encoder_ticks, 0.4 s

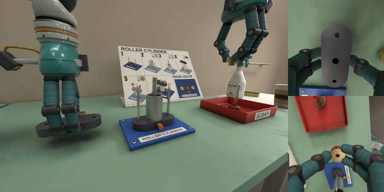R joints 113 74 -64 100 105 -102 -139, 496 -227 185, 1 1 -100, -97 -25 -1, 15, tips 0 -16 145, 12 16 146, -12 16 146. L joints 127 71 -102 128 -80 69 104, 393 159 42, 0 0 -100, 91 41 0, 40, tips 0 28 145, 12 -29 146, -12 -29 147. Torso joints 410. Base. Head 1 13. Camera 193 2 142, 97 2 -22, 2 -100 0
3336,2885,1315,3190,3247,883,465,15,0,-16,145,12,16,146,-12,16,146,3494,2853,889,3506,1139,2837,3227,40,0,28,145,12,-29,146,-12,-29,147,410,0,0,2048,2064,2194

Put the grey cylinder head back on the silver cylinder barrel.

3336,2885,1315,3190,3247,883,465,0,0,2,137,12,1,140,-12,2,140,3511,2856,905,3500,1166,2856,3220,25,0,7,137,12,-11,141,-12,-11,142,410,0,0,2048,2064,2194
